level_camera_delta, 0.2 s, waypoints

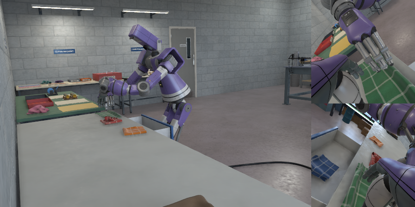R -391 377 2095, 2 100 -4, 43 -5 -90, 85, tips 15 -3 125, 21 96 126, 4 97 125, -13 97 122. L -429 380 1994, -2 100 4, 47 5 -88, 84, tips 15 2 125, 21 -97 126, 4 -96 125, -12 -97 122. Base. Camera 1257, -1 18 98, 100 5 0

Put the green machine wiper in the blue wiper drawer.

R515517475496501498498t500503501i500499501m500500500r500500500 L492519515500500500501t500501500i500500500m500500500r500500500 B500500500
